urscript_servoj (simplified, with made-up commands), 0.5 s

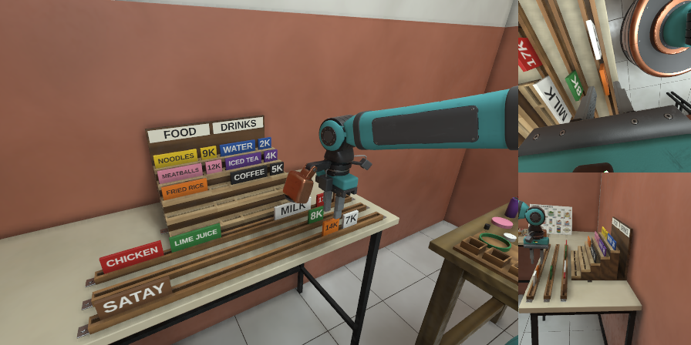R joints -23 -18 123 0 74 -84, 432 160 75, 0 0 -100, -96 -29 0, 32. Base. Camera -137 458 463, 91 -15 -40, -17 -99 -2
servoj([-0.4053, -0.3088, 2.1530, 0.0011, 1.2949, -1.4612])
rq_move(181)
set_base([0.000, 0.000, 0.0000])

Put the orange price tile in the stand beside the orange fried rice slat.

servoj([-0.4053, -0.3076, 2.1598, 0.0018, 1.2877, -1.4610])
